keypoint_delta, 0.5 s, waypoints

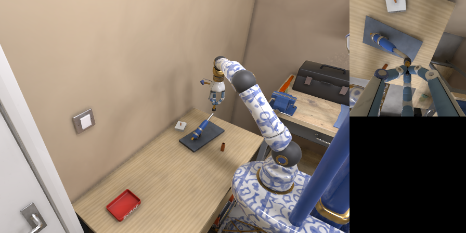R 252 749 1154, 0 100 0, 81 0 58, 2, tips 0 -10 146, 7 5 146, -8 4 146. Base. Camera 977, 1 60 80, 100 -1 0

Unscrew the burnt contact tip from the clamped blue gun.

R500499500498499496503499505t500515492i485487487m518491488 B501500500
